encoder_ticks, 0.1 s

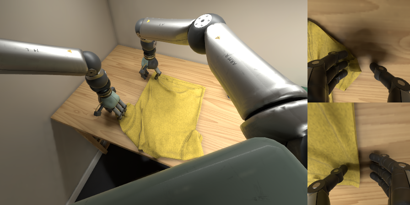R joints 94 10 -122 47 -68 20 80, 700 -191 19, 6 -5 -100, 63 77 0, 45, tips 0 -32 145, 23 30 146, 0 30 147, -23 31 147. L joints 108 12 -128 97 -52 16 44, 510 56 20, -4 -4 -100, 64 77 -6, 45, tips 0 32 145, 23 -31 147, 0 -31 147, -23 -31 147. Torso joints 660. Base. Head -18 55. Camera 124 -22 596, 54 -18 -82, -31 -95 0
3121,2165,657,2581,1276,2276,2954,45,0,-32,145,23,30,146,0,30,147,-23,31,147,3277,2186,588,3156,1461,2227,2553,45,0,32,145,23,-31,147,0,-31,147,-23,-31,147,660,0,0,2048,1843,2673

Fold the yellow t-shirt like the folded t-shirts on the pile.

3118,2165,656,2582,1277,2274,2953,38,0,-27,144,23,28,146,0,27,146,-23,29,147,3272,2182,588,3154,1462,2224,2555,39,0,27,144,23,-28,146,0,-27,146,-23,-29,147,660,0,0,2048,1844,2673
